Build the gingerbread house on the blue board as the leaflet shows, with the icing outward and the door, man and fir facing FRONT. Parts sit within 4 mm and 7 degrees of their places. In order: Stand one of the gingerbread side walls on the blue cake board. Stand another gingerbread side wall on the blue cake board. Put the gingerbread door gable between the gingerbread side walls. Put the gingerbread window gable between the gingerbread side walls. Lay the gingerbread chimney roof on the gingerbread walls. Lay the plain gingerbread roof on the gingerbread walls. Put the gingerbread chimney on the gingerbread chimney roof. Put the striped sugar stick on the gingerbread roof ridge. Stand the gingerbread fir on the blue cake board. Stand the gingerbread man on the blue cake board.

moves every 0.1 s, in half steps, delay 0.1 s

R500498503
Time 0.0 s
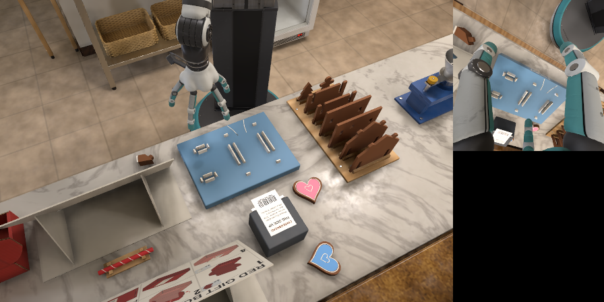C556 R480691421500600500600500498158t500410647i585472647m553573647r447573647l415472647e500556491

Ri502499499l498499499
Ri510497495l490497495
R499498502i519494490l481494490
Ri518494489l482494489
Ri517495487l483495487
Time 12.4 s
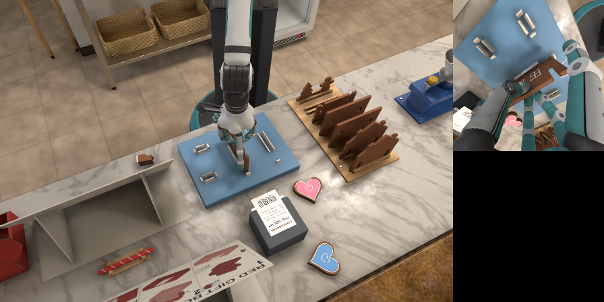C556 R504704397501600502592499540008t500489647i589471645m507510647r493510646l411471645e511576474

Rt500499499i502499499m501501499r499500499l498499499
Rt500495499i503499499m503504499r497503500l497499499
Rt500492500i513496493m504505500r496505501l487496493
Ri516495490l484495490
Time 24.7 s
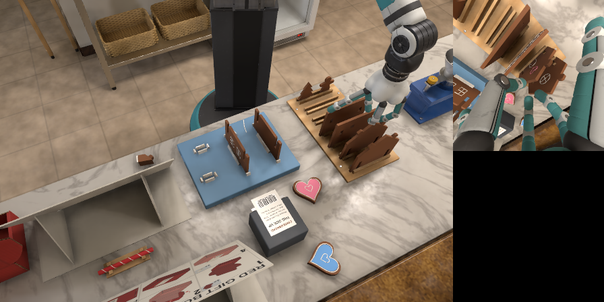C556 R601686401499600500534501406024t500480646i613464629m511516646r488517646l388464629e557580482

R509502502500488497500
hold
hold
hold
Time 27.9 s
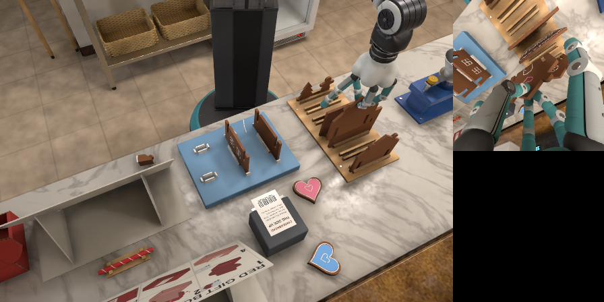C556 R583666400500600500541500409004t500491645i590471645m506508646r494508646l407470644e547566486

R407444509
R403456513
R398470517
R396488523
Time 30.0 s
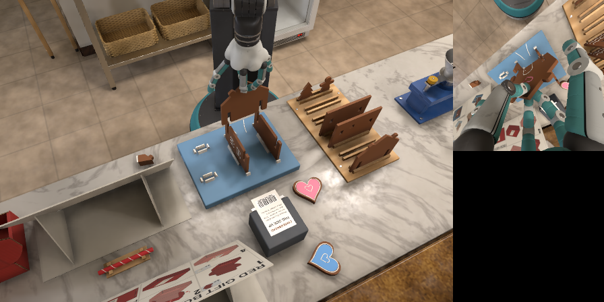C556 R511667414500600500541500409004t500491645i589471645m506508646r494508646l411471645e515546499

R499524504
R497528503
R499536502
R499542502m486476479
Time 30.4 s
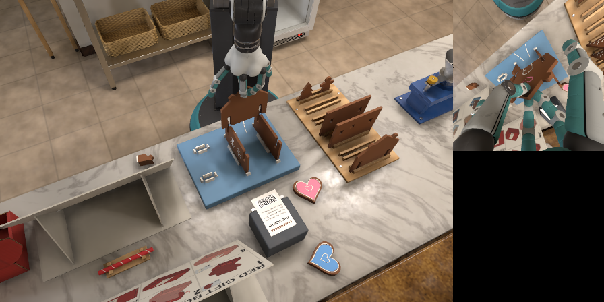C556 R511673415501600499541499409004t500491645i589471645m506508646r494508646l411471645e515548496

R499544502
R497542503
R497542503
R499542504
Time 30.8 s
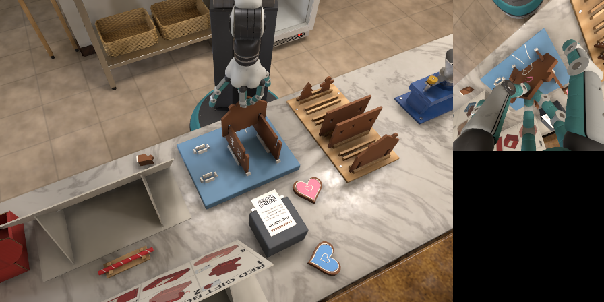C556 R511684415501600499541499409004t500491646i589471645m506508646r494508646l411471645e514554490

R500534503
R499524502
R499514502
R497508503
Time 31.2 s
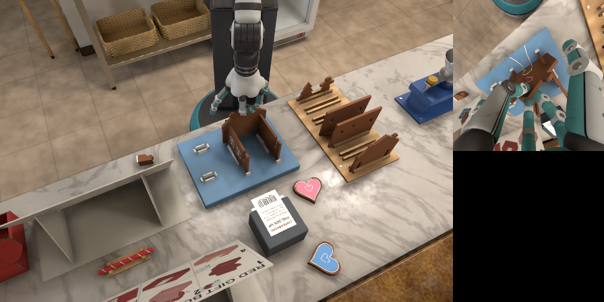C556 R511692415501600499541499409004t500491646i589471645m506508646r494508646l411471645e514557487

Rr514476478
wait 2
R499498502t500516490m493487491r508487491
R499500502t500500499m499500500r500500501
Rt500499500m500501500r500501500
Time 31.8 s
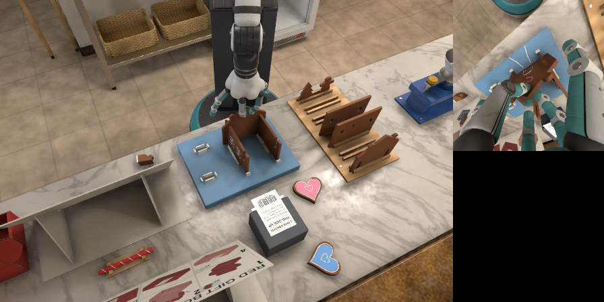C556 R511693415501600499541499409006t500489646i589471645m507509646r494509647l411471645e514557487

Rr500500499
Rt500500499m500500499r500500499
Ri502499499m501501499r499501499l498499499
Rt500496500i503499499m503503500r497504500l497499499
Rt500493500i513496493m503504500r496505500l488496493
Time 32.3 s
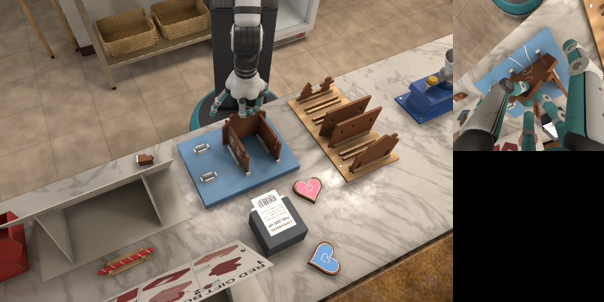C556 R511693415501600499541499409010t500488646i590471644m508511646r493511646l410471645e514557487

Ri516495490m503504501l487496492
Rt500497501i515495490l487496492
Ri510496492l489497492
Ri507497494l491497493
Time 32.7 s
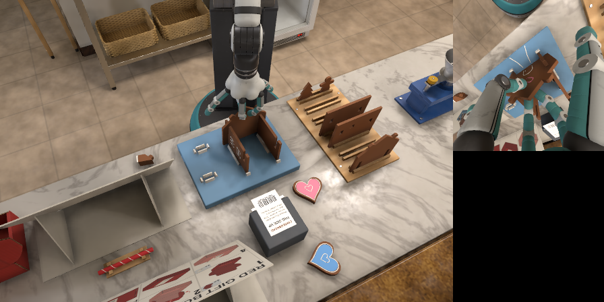C556 R511693415501600499541499409021t500481646i607466634m511514647r489515646l396466636e514557487

Rl493498494
Ri503499497
Rl498499498
hold
hold
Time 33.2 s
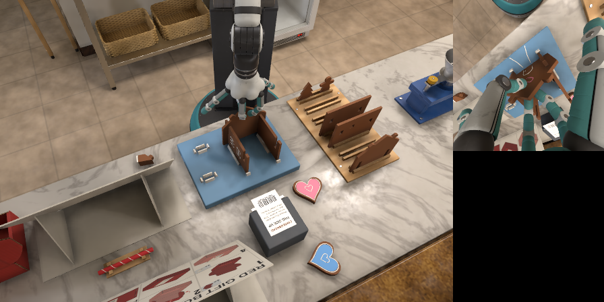C556 R511693415501600499541499409021t500481647i612463629m511515647r489515646l388464630e514557487

R500488503
R500476503
R500460503
R504448501t500499500m501501500r499501500
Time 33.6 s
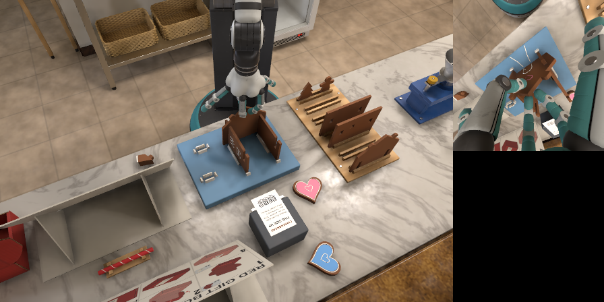C556 R511689415501600499541499409021t500481647i612463629m511515647r489515646l388464629e514556488

R529444493
R557448485
R584458476m500501500
R604468472498500499500
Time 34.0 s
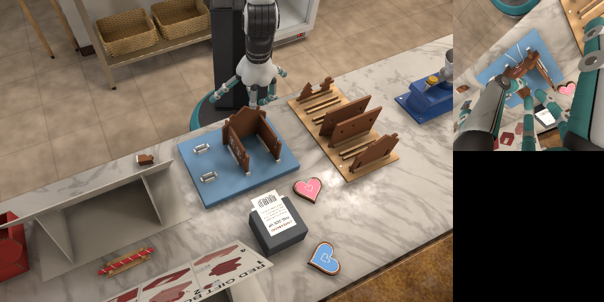C556 R523677411500600499541499409024t500480647i612463629m512516647r488516646l388464629e520552492

R612474468
R615478468498500499500
R615484468
R615490468497500497500
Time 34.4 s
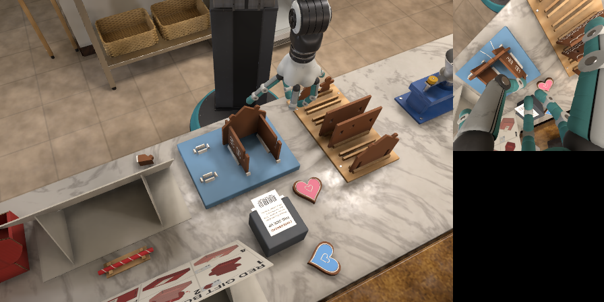C556 R546673405500600498541498409024t500480647i612463629m512516647r488516646l388464629e528554491

R614500469
R612510471
R612518471497500497500
R614524472
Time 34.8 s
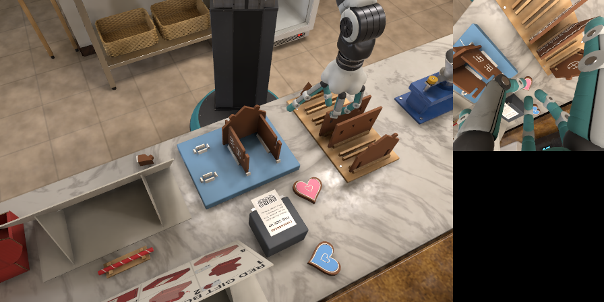C556 R572674398501600497541497409024t500480647i612463629m512516647r488516646l388464629e540562486

R613530474
R608536475
R596536478497500497500
R581532484
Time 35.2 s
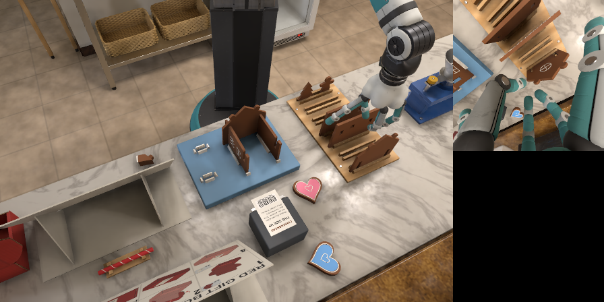C556 R597682392501600497540496409024t500480647i612463629m512516647r488516646l388464629e552579480

R556522489
R532512496
R513504497
hold
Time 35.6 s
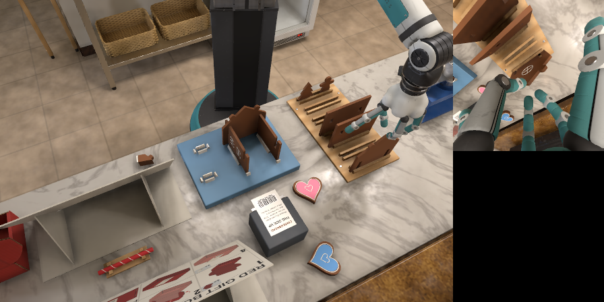C556 R609687390502600496540495409024t500480647i612463629m512516647r488516646l388464629e560594478

hold
hold
R497502503
R497508503
R497520503
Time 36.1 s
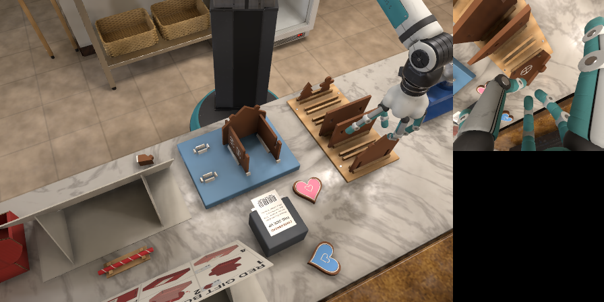C556 R609687390502600496540495409024t500480647i612463629m512516647r488516646l388464629e560594478

R497528500
R497532500
R497530500t500502500m499498500r501499500
R497522503t500505500m497496500r503496500
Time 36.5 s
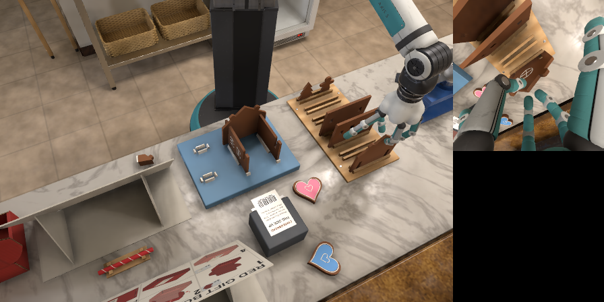C556 R609694389502600496540495409024t500480647i612463629m512516647r488516646l388464629e560599477

R497512503t500505500m497496500
Rt500506500m497495500r503496500
Rt500506500m497495500r503496500
Rt500506500m497495500r503496500
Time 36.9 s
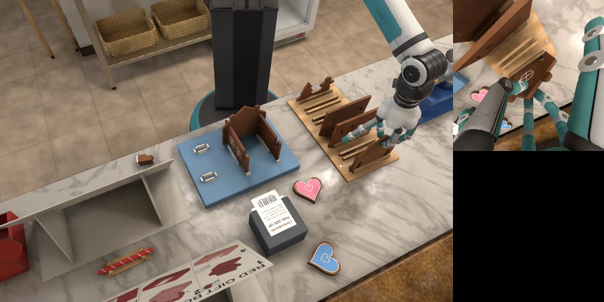C556 R609697389502600495540495409012t500487647i612463629m508511647r491512647l388464629e560600476

R497498503m496495500r503496500
Rm498498498r501499499
Rt500514491i499501502m492489492r507490493l502501502
Rt500526481i497501503m486480483r513482485l506502505
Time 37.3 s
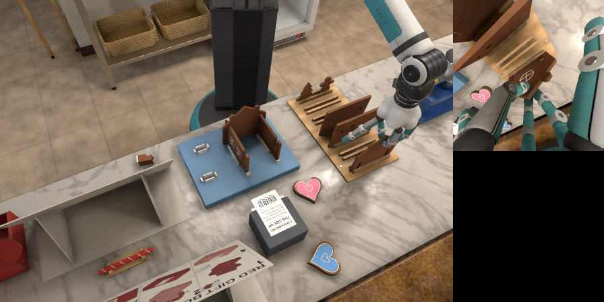C556 R609697389502600495540495409008t500489648i612463629m507510648r493510647l388464629e560600476

Rt500532473i494502505m482474476r517476478
R497496503t500530474i494502505l506502505
R497488503t500530475i494502505l506502505
R497478503i494502505l506502505
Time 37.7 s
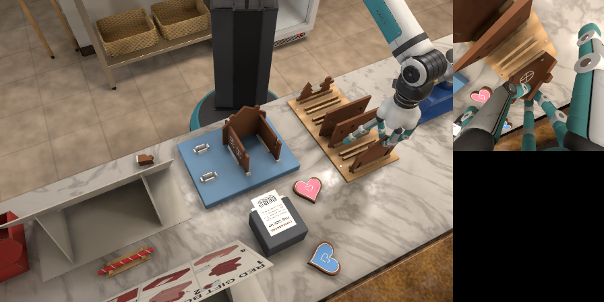C556 R609697389502600496540495409004t500492646i607465634m506509647r494510646l394466635e560600476

R495464503498502499500i494502504l506502504
R489452504498506499500i494502504l506502504
R481446505500518500500i494502504l507502504
R469448506501532498500i493502504r516476479l507502504
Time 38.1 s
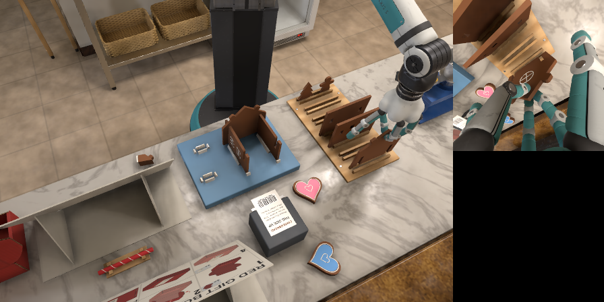C556 R607689389503600495537494407004t500492646i599468639m506509647r494510646l402468640e559594477

R455452507503548497500i493502504
R444454508504558498500i494502503l505501502
R440456510503562500500i495502502
R438458509501564498500l503501501
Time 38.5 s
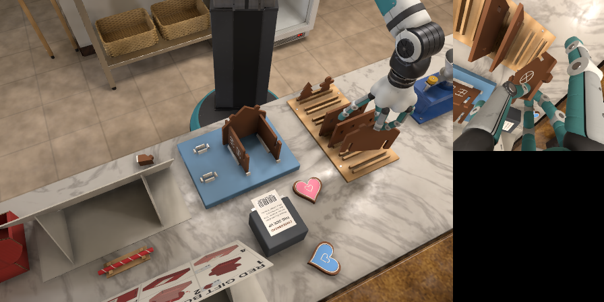C556 R596678390502600496493496400004t500492646i591470644m506509647r494510646l410470644e553580480

R436460509503564497500
R433462509504564498500
R431466508503564500500
R430468507503564500500t500529476m484473476
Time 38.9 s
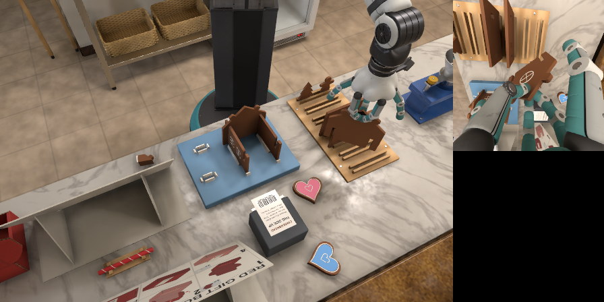C556 R583671391502600497451498413004t500492646i589471645m506509647r494510646l411471645e547572482

R428472508503564500500
R427474507503564500500
R425476506503564500500
R424476507501564498500
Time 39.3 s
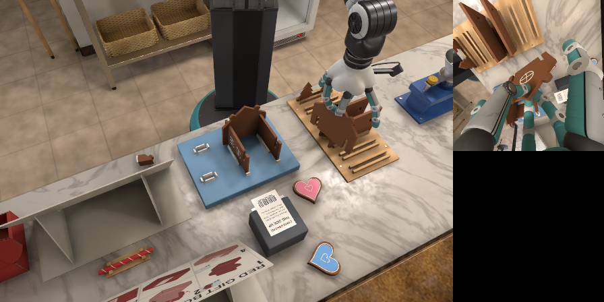C556 R567666392501600498415500447004t500492646i589471645m506509647r494509646l411471645e540565484

R426478509501564498500
R425478506503564500500
R427482504502564501500
R431490505502562501500
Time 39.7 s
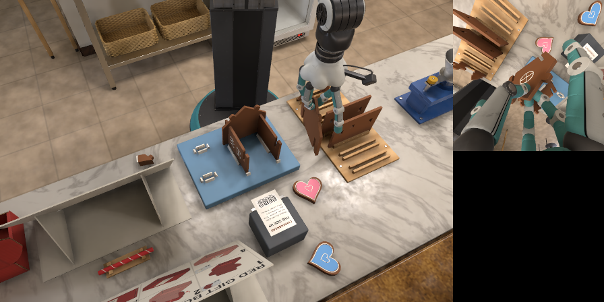C556 R551661393501600499400501494004t500492646i589471645m506509647r494509646l411471645e532560486

R436494502502562501500
R440498500502564501500
R444504498502564501500
R446510497502564501500
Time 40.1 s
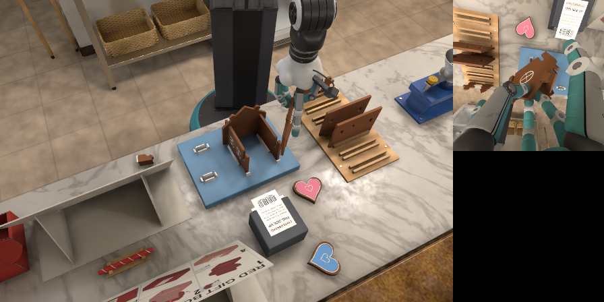C556 R537661392500600500409500542004t500492646i589471645m506509647r494509646l411471645e526558486

R448514494502564501500
R453516495502562501500
R459514497502556501500
R464512496500548503500
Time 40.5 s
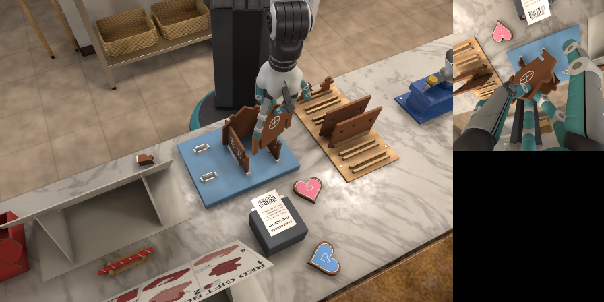C556 R527665391499600502439498579004t500492646i589471645m506509647r494509646l411471645e522561484

R474508497499534502500m484473476r515475479
R484504500500518500500
R493500502500508500500
R496498502
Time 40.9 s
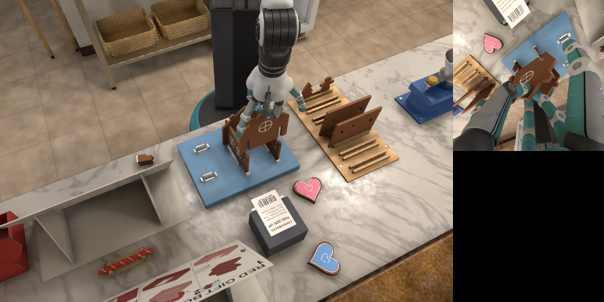C556 R522667390499600502459498591004t500492646i589471645m506509647r494509646l411471645e520563482

hold
hold
R499500502502500501500
R499504502
R499510502503500503500
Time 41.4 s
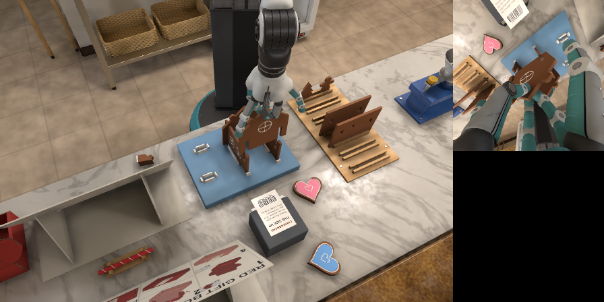C556 R522667390499600503459497591004t500492646i589471645m506509647r494509646l411471645e520563482

R499512502503500503500
R499518502
R499522502
R497528503500500500500
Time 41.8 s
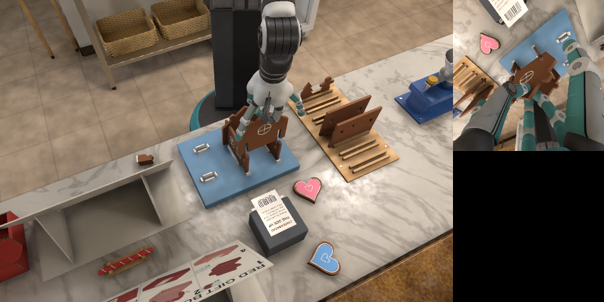C556 R522670389497600504459495591004t500492646i589471645m506509647r494509646l411471645e520566480

R497532503
R499538502t500529477m484472476
R499538502
R497538503
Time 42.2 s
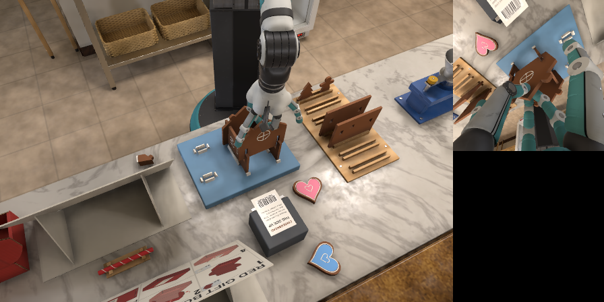C556 R522678389497600505459495591004t500492646i589471645m506509647r494509646l411471645e520569478

R497538503
R497538503
R499534502
R499526502
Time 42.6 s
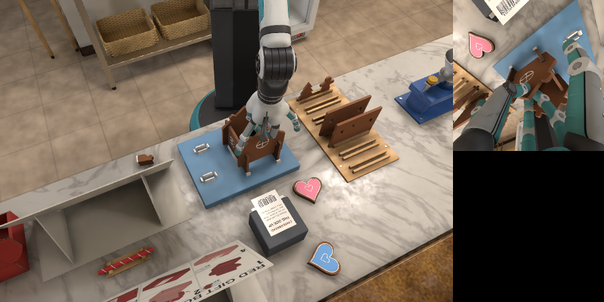C556 R522688389497600505459495591004t500492646i589471645m506509647r494509646l411471645e521574475

R497520503
R497512503
hold
R499500504
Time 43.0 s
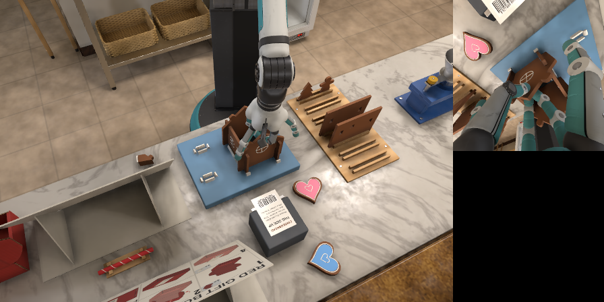C556 R522692389497600505459495591004t500492646i589471645m506509647r494509646l411471645e521576474

hold
R499498502
hold
Rt500523483m488478483r511481485
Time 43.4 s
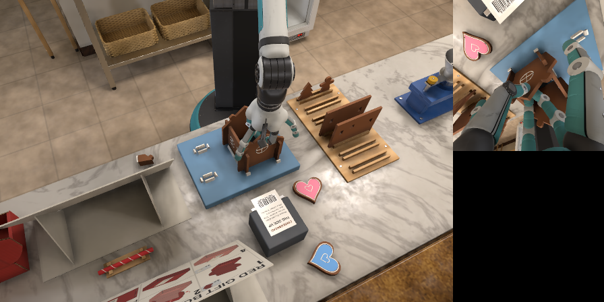C556 R522693389497600504459495591004t500492646i589471645m506509647r494509646l411471645e521576474

R497500503t500508495m496492495r504493496
Rt500499500m500501500r500501500
Rm500501500r500501500
Rr500501500
Rt500500499m500500499r500500499
Rt500497499i502499499m502502499r498502499l498500499
Rt500492499i509497496m504505499r496504499l491497495
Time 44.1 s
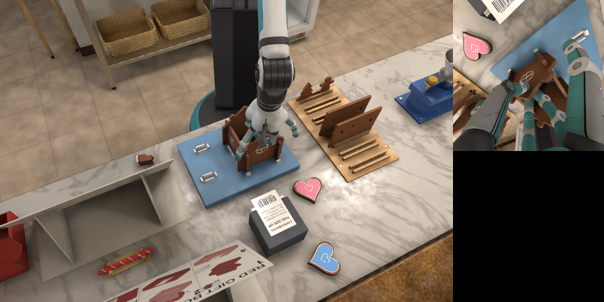C556 R522693389497600504459495591009t500489647i589471645m507511647r493511646l411471645e521576474

Rt500491500i513496493r496505501l484495491
Rt500495500i513496492r498503501l484495490
R499498502t500499501i512496491r499501501l487496491
Ri511496492l492497493
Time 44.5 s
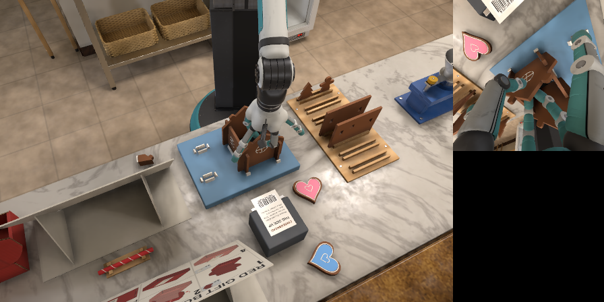C556 R522693389497600504459495591022t500481646i603467637m511515646r489515646l395466636e521576474

Ri508497494l495498495
hold
R497498503
Ri501500499l499500499
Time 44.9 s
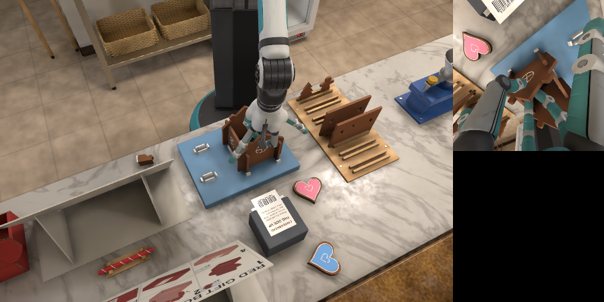C556 R522693389497600504459495591022t500481647i611464630m511516646r489515647l388464630e521577474

hold
R499492502
R499484502
R499470502
R502454501
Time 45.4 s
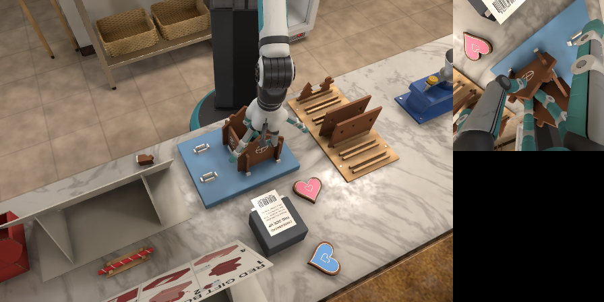C556 R522691389497600505459495591022t500481647i611464631m511516646r489515647l388464629e521575475

R509448502500490500500
R518454507501472498500
R531466510501454498500t500499500m501500500r499501500
R543480514503438497500
